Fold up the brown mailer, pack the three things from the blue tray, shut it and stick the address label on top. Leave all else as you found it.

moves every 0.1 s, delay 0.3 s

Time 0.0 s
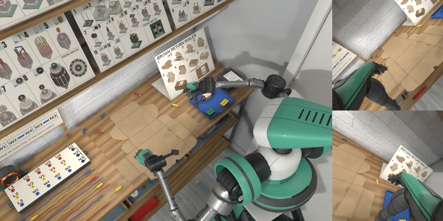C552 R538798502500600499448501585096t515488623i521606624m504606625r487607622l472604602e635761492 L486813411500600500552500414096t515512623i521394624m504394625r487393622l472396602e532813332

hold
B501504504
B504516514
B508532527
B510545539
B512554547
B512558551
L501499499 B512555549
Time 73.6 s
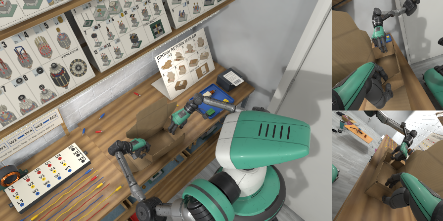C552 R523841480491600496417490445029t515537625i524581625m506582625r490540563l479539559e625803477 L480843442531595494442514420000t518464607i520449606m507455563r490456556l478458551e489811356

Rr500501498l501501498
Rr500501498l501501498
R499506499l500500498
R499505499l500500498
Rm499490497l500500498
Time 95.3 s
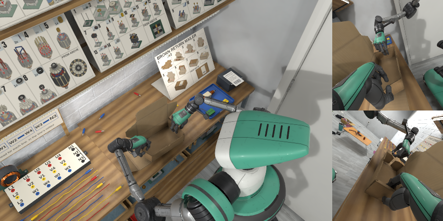C552 R523842480487599494418485445010t515535625i524559626m506561625r490540565l479539559e627803476 L480834441528596496441514420007t517470607i518442607m507456565r490457557l478459551e488810355

Rt501512496i499492498m500494498r500501499l500500499 L455511474505503505500r500500504l501501503
Rt502519492i498489496m499490496r500500497l500500497 L455515474505503504500r500500502
Rt503521491i498489496m499490496r500500497l501500497 L457520476505503503500r500500502
Rt503522491i498489496r500500497 L465529480506502501500r500500502l500500501
Rl501501498 L478540488507501497500
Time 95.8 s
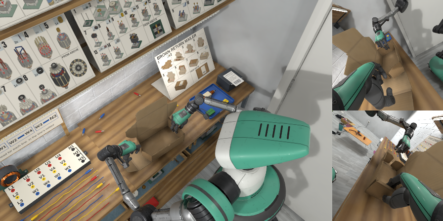C552 R523842480487599494418486445005t515538625i524558626m507560625r490541564l479539559e627803476 L462834431514599507436514424016t517475607i517432608m506456574r490459564l479462557e484808347

Rr499500497l500500498 L492542496506500496500l500499501
Rr499500497l500500498 L504530505504500497500
Rr500501497l500500498 L512514511
L517503514
Rr500501497l500501498 L519496516498500501500
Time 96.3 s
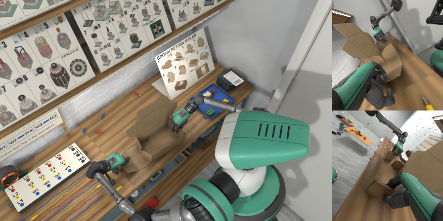C552 R523842480487599494418486444004t515538624i523557625m506558625r490542560l479540555e626803476 L451850424516597518435524428016t517475607i517432608m506456574r490459566l478461559e484808345

L520492516496500503500
L518486515495500505500
L516477513495500505500
Rr500500498l500501499 L515469513496500504500
L517466514t500500499
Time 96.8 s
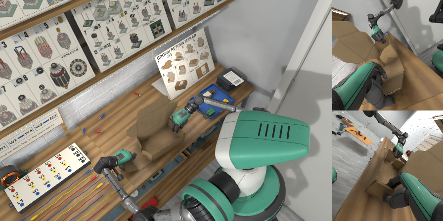C552 R523842480488599494418486444004t515538624i523557625m506558625r490544557l478540552e626803476 L459850431514598515434520428016t517475607i517432608m506456574r490459566l479461559e487811346

L520467517
L524470520t500499499
L529475524t500497498
Ri499493497m500495498 L534481528500500499500t501493497r500501499l500501500
Ri499494497m500495497 L526490522t502489494
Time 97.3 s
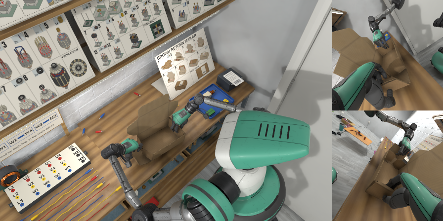C552 R524842481488599494418486445004t515538625i523556625m506558624r490544556l478541551e626803476 L467834438508599510433513427020t517479608i517432608m506456574r490459567l479460559e486809348

Rm500496498 L503503504t503483491
Rt505528490 L481510487502499496500t503480489l499502499
L469510477503498495500t503480489r500501499
L466503473504498495500t503484490
Rt505526490i499494498 L465494472505499494500r500501500
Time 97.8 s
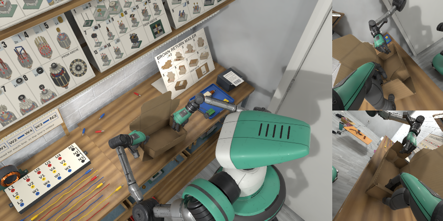C552 R525842482488599494417487445004t512533625i523551623m506553622r490544556l478541551e627803476 L473829443507599509432511428027t515486611i517432608m506456574r490459566l479460560e486808354

Rt504524491i498492497m500494497 L467484474507499493500
L472472478508499492500
L480472484507500493500t500499500l500499500
L490483492t499503504
Lt499506506r500499500
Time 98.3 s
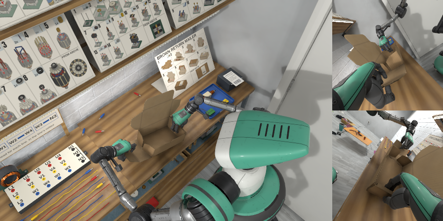C552 R524843481488599493418486445004t513536625i523554624m506556623r490544556l478541551e626803476 L458826430516597518435524428010t519469600i517432608m506456574r490460566l478462559e483807346

Lt499506506
L500500500t499504503
Rt504522492i499490496m499492497 Lt499502501
R500505499501500498500
R500504499502500496500
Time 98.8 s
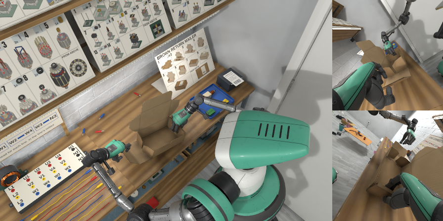C552 R523842480488599493418486445004t513536625i523555624m507556623r490544556l478541551e626804476 L454820427520595523436531430014t518473606i517432608m506456574r490460566l478461559e481804345

R499504498503500495500
R498504498503500495500 L500500501500500499500
R498504498504500495500
R499504498504500495500
R498504498504500495500
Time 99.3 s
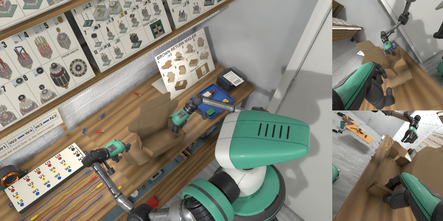C552 R523842480492600496417491445004t513536625i524554624m507556623r490544556l478541551e625803477 L454820427520595523436530430016t517475606i517432608m506456574r490460566l478461559e481804345

R498504499503500495500
hold
hold
hold
Rt502512496i499494498m499496498
